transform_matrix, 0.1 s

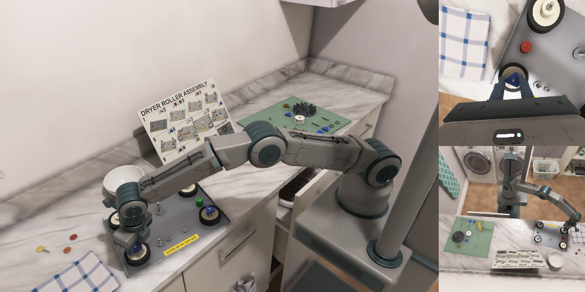R 450 620 65, 20 7 -98, 34 -94 1, 30. Base. Camera -138 802 821, 60 -55 -59, -70 -72 -4
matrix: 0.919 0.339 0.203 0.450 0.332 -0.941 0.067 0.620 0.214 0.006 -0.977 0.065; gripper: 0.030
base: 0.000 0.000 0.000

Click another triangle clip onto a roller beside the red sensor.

matrix: 0.918 0.339 0.207 0.451 0.333 -0.941 0.064 0.620 0.216 0.010 -0.976 0.067; gripper: 0.000
